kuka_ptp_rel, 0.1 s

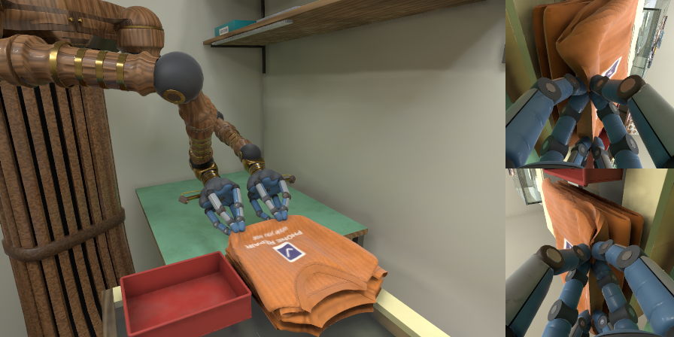R joints -25 87 -131 100 60 -108 32, 517 118 966, 75 -44 -50, 8 81 -58, 5, tips 0 -11 181, 14 2 182, 1 14 182, -10 -1 184. L joints 97 61 -124 124 49 -23 -135, 595 235 965, 66 -56 -50, 73 35 59, 5, tips 0 12 180, 12 -5 180, 1 -13 180, -11 3 180. Torso joints 451. Base. Camera 970 -569 1377, -48 83 -28, 87 49 -3

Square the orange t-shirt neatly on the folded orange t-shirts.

R: PTP_REL {A1 0.04, A2 0.06, A3 0.04, A4 0.06, A5 0.02, A6 -0.03, A7 -0.03}
R: GRIP(0.0)
L: PTP_REL {A1 0.06, A2 -0.04, A3 -0.01, A4 0.08, A5 -0.07, A6 -0.08, A7 0.03}
L: GRIP(0.0)
